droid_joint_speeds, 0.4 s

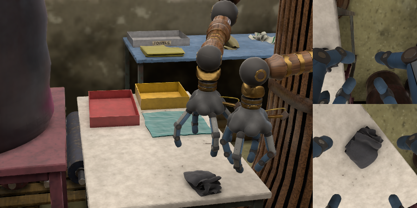R joints -41 21 -27 67 9 -86 62, 392 273 177, 1 0 -100, 100 6 0, 156, tips 0 -88 179, 88 0 179, 0 88 179, -87 0 179. L joints -37 -35 44 109 23 -83 -49, 317 452 181, 0 0 -100, -71 71 0, 59, tips 0 39 179, 39 0 179, 0 -39 179, -39 0 179. Torso joints 759. Base. Camera 815 1563 808, -18 -92 -35, -98 19 1

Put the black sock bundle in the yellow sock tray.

[-0.01, 0.00, 0.01, -0.04, 0.00, 0.04, 0.00, 0.20, 0.000, 0.000, 0.000, 0.000, 0.000, 0.000, 0.000, 0.000, 0.000, 0.000, 0.000, 0.000, 0.00, 0.01, -0.02, -0.04, -0.01, 0.04, 0.00, 0.70, 0.000, 0.000, 0.000, 0.000, 0.000, 0.000, 0.000, 0.000, 0.000, 0.000, 0.000, 0.000, -0.088, 0.000, 0.000, 0.000]
